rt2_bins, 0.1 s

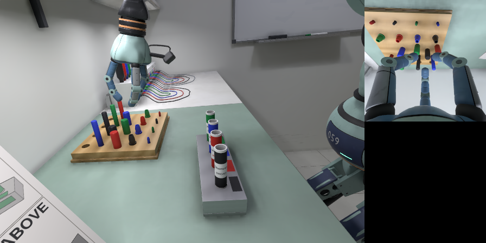R 637 45 142, 25 1 -97, 49 86 13, 35, tips 0 -25 146, 22 13 147, -22 12 146. Base. Camera 475 514 277, 6 -91 -41, -100 -3 -9

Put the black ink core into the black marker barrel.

0 144 124 125 128 128 128 193 128 128 128 128 128 128 128 128 128 128 128 128
